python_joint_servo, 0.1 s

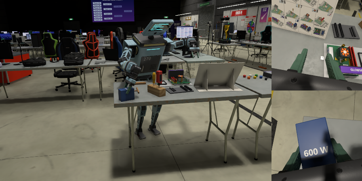R joints 92 38 -55 46 -145 93 91, 624 -556 76, -2 -48 -88, -100 2 1, 64. L joints 95 107 -63 134 -83 44 4, 421 392 269, 67 -32 -67, -43 -90 0, 46. Torso joints 424. Base. Camera 2157 -1201 611, -86 42 -30, 44 90 -2
right.servo_j([1.601, 0.666, -0.960, 0.800, -2.539, 1.624, 1.596])
right.gripper.move(0.064)
left.servo_j([1.653, 1.862, -1.099, 2.331, -1.457, 0.767, 0.072])
left.gripper.move(0.046)
torso.move(0.424)
base.move(0.000, 0.000, 0.000)

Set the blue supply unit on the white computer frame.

right.servo_j([1.600, 0.667, -0.960, 0.802, -2.539, 1.624, 1.597])
right.gripper.move(0.054)
